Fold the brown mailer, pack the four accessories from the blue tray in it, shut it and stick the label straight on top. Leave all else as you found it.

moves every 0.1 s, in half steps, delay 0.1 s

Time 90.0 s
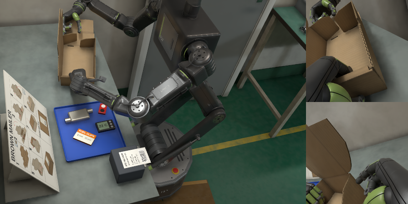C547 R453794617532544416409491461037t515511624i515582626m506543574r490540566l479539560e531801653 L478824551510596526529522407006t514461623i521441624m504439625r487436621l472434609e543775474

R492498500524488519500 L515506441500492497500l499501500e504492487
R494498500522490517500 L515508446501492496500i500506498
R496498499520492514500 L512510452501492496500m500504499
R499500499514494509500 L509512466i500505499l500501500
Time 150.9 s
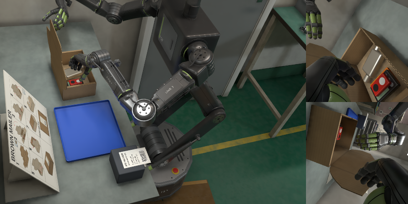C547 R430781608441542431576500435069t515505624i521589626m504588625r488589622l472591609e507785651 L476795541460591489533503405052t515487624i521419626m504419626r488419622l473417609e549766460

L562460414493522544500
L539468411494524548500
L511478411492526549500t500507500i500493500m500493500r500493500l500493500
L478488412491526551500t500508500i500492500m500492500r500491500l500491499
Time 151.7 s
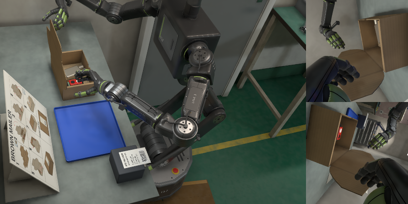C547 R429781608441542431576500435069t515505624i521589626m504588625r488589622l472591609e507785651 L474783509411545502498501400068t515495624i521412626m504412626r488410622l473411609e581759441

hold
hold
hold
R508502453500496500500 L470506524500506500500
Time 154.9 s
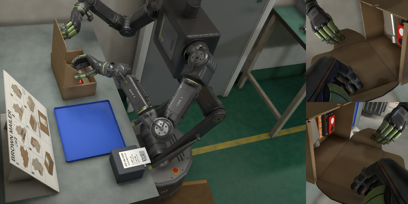C547 R445782591420542457547500412026t515522625i521564625m504563625r487564621l473564609e527802648 L470783532414542472531500405022t515475624i521438625m504437625r488439622l472436609e565782460

R523504486501508499500t501516496i499496498m500499499l500498500 L510506518500492500500t501484496i500505498m500501499l500502500
R523504483501508499500t501519495i499493498m500496499r500499500 L508506517500490500500t501484496i500506498m500503499
R521506482500510500500 L507506518500488500500t501486496i500506498m500504499r500501500l500502500
R520506483500510500500t500511497i500495499m500497499r500499500l500499500 L507506518500490500500r500502500l500503500
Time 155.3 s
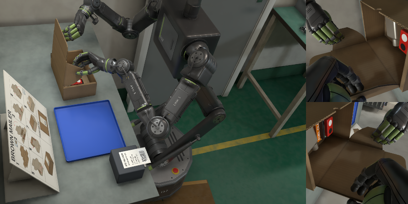C547 R449782589417542463540499409007t516538622i520558623m504561624r487560621l472562609e531805647 L472784536416542466538500407005t516461622i521444623m504439624r488441622l472438609e562787466

R517504486503508500500t500508498i500496500m500497500r500498500l500497500 L507506516500492500500t501492498i500503500m500503500r500503500l500503500
R513504487503506500500i500497499r500497500 L504506510500492500500
R509504492500504500500t501507498i500497499m500497500r500497500l500497500 L504506504t501493498i499504500m500502500l500502500
Ri500496499m500497500r500497500l500497500 Lt501492497i499505498m500503499r500503500l500503500
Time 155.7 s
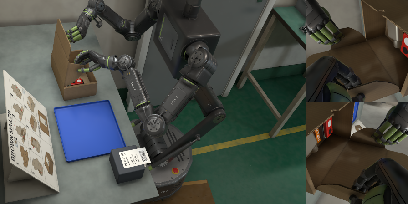C547 R451783588415542467536500407001t516541621i521556623m504558624r487557621l472559609e534806645 L472784539418542461542500409001t516459622i521445624m504442624r488443622l472441609e560790471

Lt501491497i500506498
R503500494t500508497i500495499 Lm500503500
R506504494t500509497m500497499r500498499l500498500 L504506499500498500500
R517512500501502499500i500495499 L520514506500492500500r500502499l500501500
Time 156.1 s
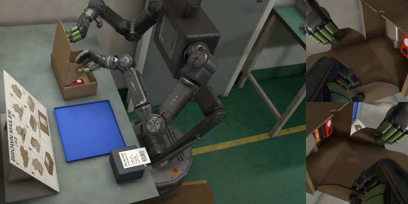C547 R451783588415542467536500407000t516541622i521555624m504556624r487556622l472556609e534806645 L473784539418542461543500410000t516459622i521445624m504445624r488445622l472444609e560790471

R528520503501504499500t501510497 L535522510500486500500t501490496i499506498l500502500
R534528506503506500500i500494498l500499500 L541528513501482499500i499507498m500502499
R534536506503508500500t501511496l500499500 L537536512503484500500t501489496r500502499
R530544505501510499500t501512496m500497500l500498500e568514503 L530542510500486500500
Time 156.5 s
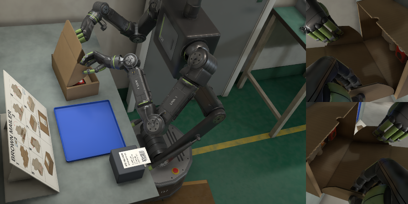C547 R457788590414542471532500405000t515540623i521554624m504556624r487556621l472555609e543809647 L480789542423542453552500415000t515460622i521446624m504445624r487446622l472446609e563796477

R525546503501512499500 L524548507500486500500
R523550503501514499500t503513495r501499500 L518552507500486500500t502488496l500501500
R517550500501512499500t503514495i499494498 L514552506500488500500m500501500
R513546499501510499500m501496498l501498499 L510546502501490499500
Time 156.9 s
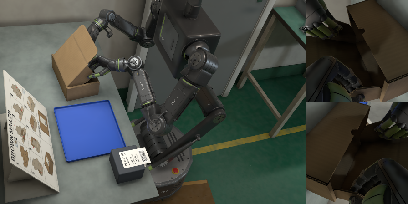C547 R462797592412542479523500403000t515540623i521554624m504556625r488556622l472554610e557812643 L484798544427541446560500420000t515460623i521446624m504445624r487446622l472446609e568802483

R509536497501508499500t502510497i499496499m500497499r500499500l501499500 L504538499501492499500t502491497i500504498r500501500
R503522497t501503499i500499499m500499500l499500500 L501524496t501497499i500501500m500501500
Rt500499500i501501500m500502501r500501500l499502500 Lt500501500i500499500m500499500r500499500l500498500
Rt500497499i501504500m500504500r500504500l500502500 Lt500502500i500497500m500497500r500498500
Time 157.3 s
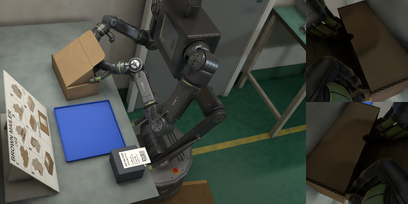C547 R463802592411542483519501402002t514538624i521554624m504556625r488557622l472555609e562813642 L485803544429542443562500422001t515462623i521446624m504445624r487445622l472446609e570804485

R499504493r500503500l500503500 Ll500497500
Li500498500
R510500499i500499500e507494518 L508502500
R538492522t500499501i500501500m500502500r500502500l500507500e538488536 L541496513i500499500r500497500l500497500
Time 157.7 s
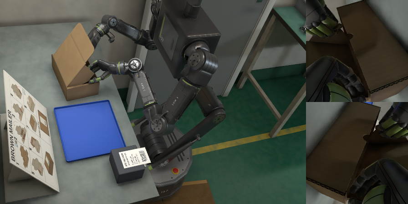C547 R463802593411542483519501402007t515536623i522557624m504559625r488560622l472558609e562813642 L485803544429542443563500422005t515463623i521443624m504442624r487443622l472443609e570804485

R556488549t500498501i500502500l500506500e560476556 L568490523t500502501i500497501m500499501r500495500l500493500
R532488572500500500500t500497501i500503501e542468571 L558492519500498500500t500503501m500498501l500494500
R495490583e508468571 L530498507t500504501i500497501
R475494575i499502501e490474558 Lm500498500
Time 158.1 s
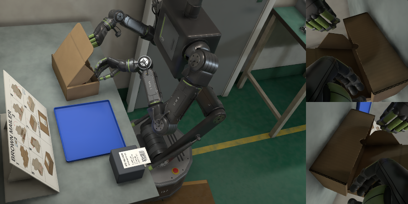C547 R469799608411542482519500402012t514534624i522560625m504561625r488562622l472564609e570808652 L496801549429542443563500422010t515465624i521440625m504440625r487438622l472437609e573807488

R475498552t501499501 Lm500499500r501500500
R486500522
L500504494
hold
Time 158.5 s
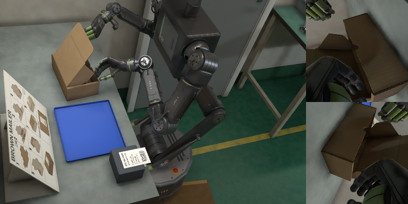C547 R465798615411542482520500402013t515533624i521561625m504561625r488562622l472564609e568806656 L496801549430542443563500422012t515467624i521440625m504440625r488438622l472437609e573807488

hold
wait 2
L499506496
L499508496
hold
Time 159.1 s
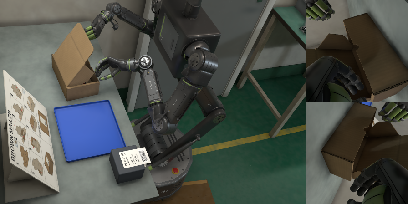C547 R465799615411542483519500402013t515533625i521561625m504561625r488562622l472564609e568806656 L496801549430542443563500422012t515467624i521440625m504440625r488438622l472437609e573807488

hold
hold
R459502481 L496486510521504516500t500511500i500489500m500489500r500491500l500490500
R418500465 L491468523541506530500t500517500i500483500m500483500r500487500l500484500e494510528
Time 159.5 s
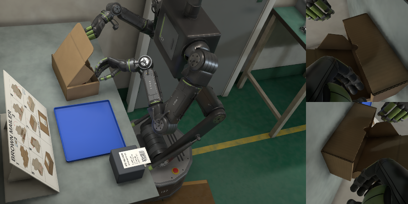C547 R463799614411542483519500402013t515533625i521561625m504561625r488562622l472564609e565807656 L496800550427542446562507422016t515469624i521438625m504438625r488437622l472435609e574807488

R400500458500498500500 L488464528548506537500l499485500e498512533
R401500457500498497500 L488464528548508537500r500490500l500492500
R404496457503498492500 L491462528548508537500
R406494452504496484500t500494500i500506500m500506500r500506500l500506500e381472485 L491462528549508539500
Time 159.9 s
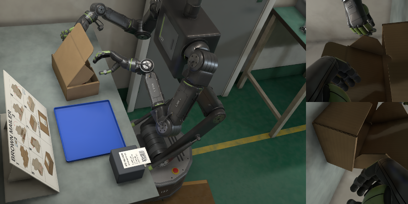C547 R441798606412545482521500402013t515533625i521561625m504561625r488562622l472564609e541805653 L492790558414536464550549429045t515483624i521423625m504423625r488423622l472420610e580809488

R410490445509494469500t500482500i500518500m500518500r500513500l500515500e366454477 L488462531549508539500e492520566
R416488440513494453500t500471500i500525501m500524501r500527500l499526499e356432470 L486462534549508536500e479516573
R436486440516494445500t500467500i500531500m500528501r500527501l499529496 L480458537551506537500e465510582
R460490439515494441500m500522501r500518501l500521495 L476456538549506539500e448504584
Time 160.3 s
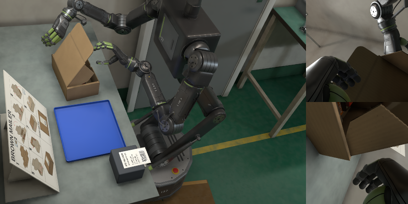C547 R424797594430570483525502403065t515506625i521586627m504585626r488586623l471590609e511793643 L488781566404520479528583451046t515484624i521423625m504423625r488421622l472420610e581811495

R486492440515492441500t500487499i500514499m500516499r500515499 L473454541548508537500e431496587
R509494444515492441500l501504498 L473452541548508537500e421488588
R522504448516494442500 L469452534543508536500e409476584
R527518451516494445500 L464456527535508536500e395458570
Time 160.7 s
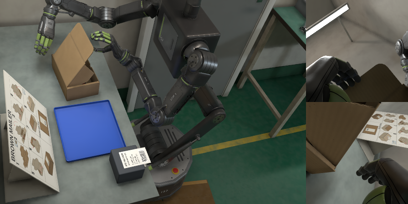C547 R425797583468594491531501405092t515493624i521600625m504601625r488601622l472600605e494778629 L481769576401498488500598482046t515484624i521423625m504423625r488421622l472420610e568809506

R536536454513494453500 L456462507519506531500e391444543
R539548457510496468500 L453470490507502524500e401438524
R536548465506498483500 L465482484501500516500e429450522
R527534473 L483492489499500507500e454468528
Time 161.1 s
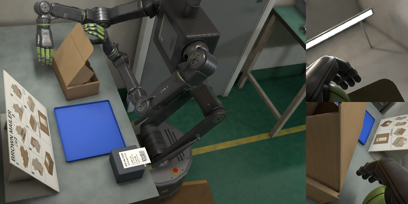C547 R431805575493600497534500406093t515493624i521600625m504601625r488601622l472601604e491774620 L473762576402481490482598491046t515484624i521423625m504423625r488421622l472420610e553801505

R517518486500500500500 L497498494497500503500
R509506494
L501502496500500500500
hold
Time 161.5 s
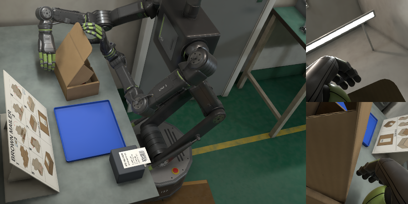C547 R434808572493600497534500406093t515493624i521600625m504601625r488601622l472601604e493777619 L471761575403479491479597490046t515484624i521423625m504423625r488421622l472420610e549797504

L499506496
R507500501 L485518493500500503500e469478536
R511498503501498499500 L473530490497500506500t500494500i500505500m500504500r500506500l500504500e460470539
R513500504 L480528491l500509500e470478544
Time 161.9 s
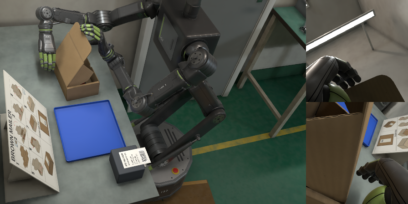C547 R435808573494600498534500406093t515493624i521600625m504601625r488601622l472601604e493777620 L468764574403476491477597489046t515483624i521421626m504423625r488422622l472421610e546795503

R513500504 L496522496499498501500i500501500m500504500l500503500
R510500502 L506518500t500496500i500501499m500504500r500505499l500498500
R504500499 L511516503t500496500m500504500
L514514503t501500500i500501500m500499500r500501500
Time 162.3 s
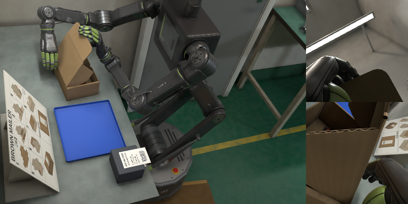C547 R436808574494600498535500406093t515493624i521600625m504601625r487601622l472601604e494778620 L468766575404475490476596488039t515477624i521419625m504428625r488428622l472418609e546795504

L518512504t501489498i500508500m500501500r500502500
L518510504501502501500t502477493i500515498m500505498r500503499
L518510504500502503500t503470489i500519497m500508498r500504499l500502500
L517510506499500504500m500506498r500501500
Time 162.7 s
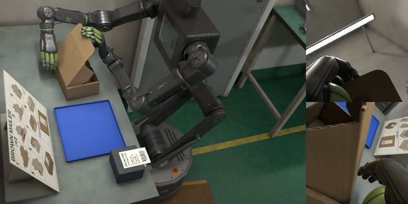C547 R436808573494600498535500406093t515493624i521600625m504601625r487601622l472601604e494778620 L471768577404474491476596488017t517460620i521424625m504433624r488431621l472419609e547796505

L516510504497500506500t501483493i499518496m500507498r500503500
L517510503497500506500t500489496i499518496m500507499l500501500
L516510502497500506500r500504499l500502500
L514508503497500506500t500488495i500518496m500507499r500503499
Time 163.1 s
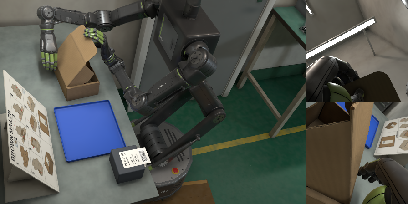C547 R436808574494600498535500406093t515493624i521600625m504601625r487601622l472601604e494778620 L474770578405471491473595487007t518454618i520428625m504437624r488434621l472420609e548797506

L513508502497500506500t501486494
L511508500497500506500t501484493r500502500l500502500
L508506500497500506500t501483492m500506498
L507504499
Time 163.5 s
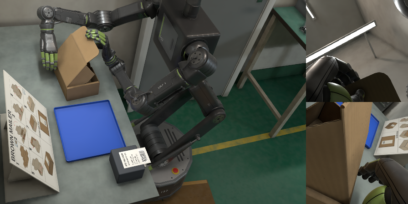C547 R436808574494600498535500406093t515493624i521600625m504601625r487601622l472601604e494778620 L476771579405469491470594485005t518454619i521430625m504438624r488436620l472423609e548797506

Lt501483491i500517496r500501500l500502500
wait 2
Lt501481491m501507498r500501500l500502500
L504502499
L507510499501500499500
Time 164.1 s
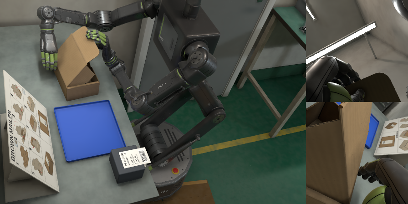C547 R436808573494600498535500406093t515493624i521600625m504601625r488601622l472601604e494778620 L476771579406468491470594485004t518454620i521430625m504439625r488438620l472426609e548797506

L508518500503500494500t501481489i499517495m500507497r500501500l500502500
L508524500503500492500t501482490i499518495m500509496
L504528499504500490500
L501530496506500486500t500486493m501510496r500502500l500502500
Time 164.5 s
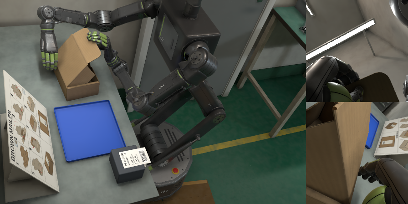C547 R436808574494600498535500406093t515493624i521600625m504601625r488601622l472601604e494778620 L478775580404474491475596488000t519448617i520434624m504439625r488438620l472427609e551799508

L499530496507500485500m501511495
L496532493507500482500
L493534493509500480500m500513494r500503499l500502500
Ri501500500 L492534491509498480500r500504499
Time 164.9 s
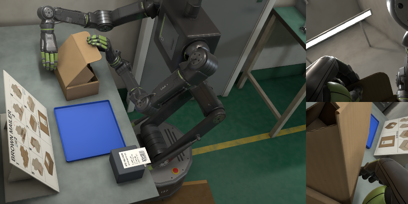C547 R436808574494600498534500406093t515493624i520600625m504601625r488601622l472601604e494778620 L478780580402485490485599493000t518447618i520436624m504438625r488437621l473429609e553801509

Ri502501500 L490534490509498480500i500512497m501515494l500502500
L490530490509500480500t501485491i500510498l500502500
Ri503500500 L490526490509500483500t501486493i500506499m501511496r501504499
L492522491506500489500t501493497i500501500m499504499r500502500l500499500
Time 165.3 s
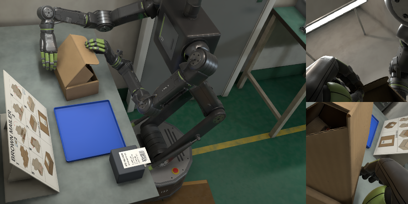C547 R436808573494600498534500406093t515493624i519601625m504601625r488601622l472601604e494778620 L477785579401498489498600499001t517454621i521439624m505436626r487436622l473431609e557804510

Ri504500500 L493520493504500493500t501497499i500498500m499501500r500501500l500499500
L493518493504500493500t501496498r500501499l500503500
L494518491506500492500r500502499l500505500
L496520493506500489500t501496498i500497500m500501499r500501499l500502500
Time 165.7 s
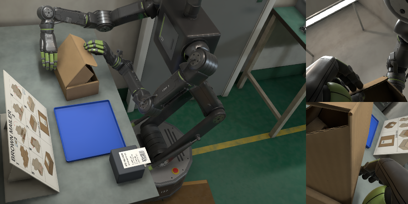C547 R436808573494600498534500406093t515493624i521601625m504601625r488601622l472601604e494778620 L476788579401501489501600501007t516457622i521437624m504433626r487432622l473433609e557804511

L496522493507500487500t501508500i500491501m499496499r500495499l500494500
L494524491507502487500t501515501i500492501m500497499r500496499
L494522491506502486500t500517501i500497501m500499499l500495500
R504502499 L497520494507500485500t499522501i500492500m500493498r501492499l500490500
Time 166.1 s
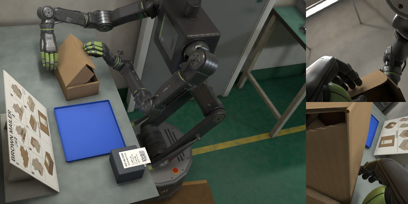C547 R436808573494600498534500406093t515493624i522601625m504601625r487601622l472601604e494778620 L475791579401509489509600504027t516470623i521430625m504426626r487425622l473428609e559805511

L501520496509500483500t499514501m500493498r501492499
L503520497510500482500t499508501m501494498r501493499
Ri500501500 L503520497510500482500m501497499
L503518497509500483500m500501500r500501501
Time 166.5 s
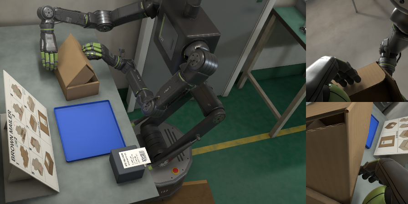C547 R436808573494600498534500406093t515493624i522601625m504601625r487601622l472601604e494778620 L476795579403522490521597510049t515484624i521423625m504417624r488413620l473419609e562807512

L503516497507502485500
L503512497m500504501r499506501
Ri500499500 Lr499508500
Lm500503501r499510500
